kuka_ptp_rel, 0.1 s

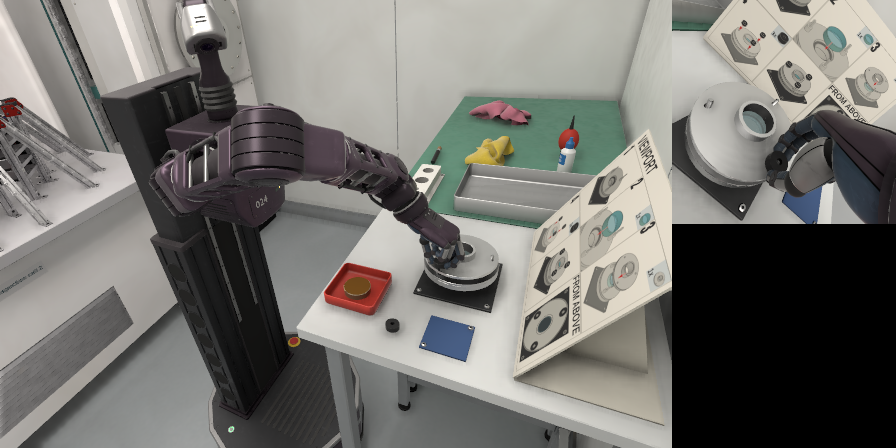R joints 119 18 -127 112 -116 56 -79, 505 1 942, 0 0 -100, 100 8 0, 19, tips 13 24 104, 20 55 105, 5 54 105, -8 34 49, -18 34 44. Torso joints 615. Base. Camera 647 -600 1432, -43 72 -54, 88 46 -10

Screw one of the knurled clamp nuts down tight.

PTP_REL {A1 -0.14, A2 -1.03, A3 0.34, A4 -0.49, A5 1.08, A6 2.37, A7 2.92}
GRIP(3.1)
